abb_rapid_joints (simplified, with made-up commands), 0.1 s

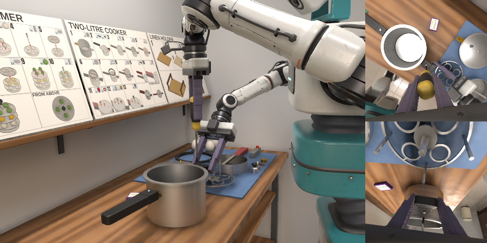R joints 84 78 -107 122 108 -34 -46, 395 -174 100, 22 67 -71, -95 31 0, 53. L joints 119 -14 -101 64 -56 87 103, 406 -141 275, 0 0 -100, 48 -88 0, 29. Torso joints 375. Base. Camera 194 789 412, 26 -95 -16, -97 -26 -3
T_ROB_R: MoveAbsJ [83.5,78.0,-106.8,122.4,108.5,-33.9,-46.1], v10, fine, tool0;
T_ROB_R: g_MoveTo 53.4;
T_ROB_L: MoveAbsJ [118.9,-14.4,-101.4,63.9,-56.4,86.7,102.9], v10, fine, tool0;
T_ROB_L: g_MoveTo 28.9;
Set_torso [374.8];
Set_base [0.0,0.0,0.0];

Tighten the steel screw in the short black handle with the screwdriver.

T_ROB_R: MoveAbsJ [83.6,78.0,-106.8,122.3,108.6,-34.0,-46.2], v10, fine, tool0;
T_ROB_R: g_MoveTo 43.4;
T_ROB_L: MoveAbsJ [118.4,-14.3,-101.9,64.9,-56.8,85.7,103.4], v50, fine, tool0;
T_ROB_L: g_MoveTo 0.2;
